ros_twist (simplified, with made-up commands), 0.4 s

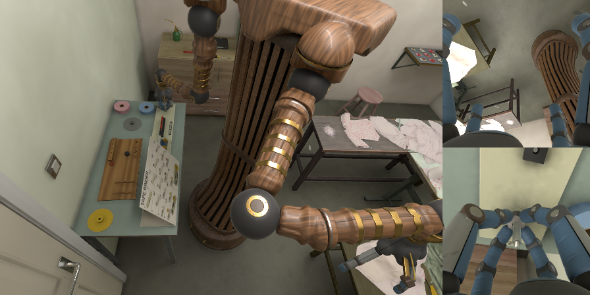R 11 -705 55, 0 0 -100, 24 -97 0, 22, tips 0 -21 178, 21 0 178, 0 21 178, -21 -1 178. L 218 690 601, 0 0 -100, 94 -34 0, 195, tips 0 110 179, 110 0 179, 0 -110 179, -110 0 179. Base. Camera 734 451 1339, -48 -38 -79, -71 70 10

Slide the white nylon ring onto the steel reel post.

right_twist: {linear: {x: 0.000, y: 0.000, z: -0.023}, angular: {x: 0.00, y: 0.00, z: 0.00}}
right_gripper: {position: 0.007}
right_thumb: {thumb_x: 0.000, thumb_y: 0.000, thumb_z: 0.000}
right_index: {index_x: 0.000, index_y: 0.000, index_z: 0.000}
right_middle: {middle_x: 0.000, middle_y: 0.000, middle_z: 0.000}
right_ring: {ring_x: 0.000, ring_y: 0.000, ring_z: 0.000}
left_twist: {linear: {x: 0.000, y: 0.000, z: 0.000}, angular: {x: 0.00, y: 0.00, z: 0.00}}
left_gripper: {position: 0.195}
left_thumb: {thumb_x: 0.000, thumb_y: 0.000, thumb_z: 0.000}
left_index: {index_x: 0.000, index_y: 0.000, index_z: 0.000}
left_middle: {middle_x: 0.000, middle_y: 0.000, middle_z: 0.000}
left_ring: {ring_x: 0.000, ring_y: 0.000, ring_z: 0.000}
cmd_vel: {linear: {x: 0.000, y: 0.000}, angular: {z: 0.000}}
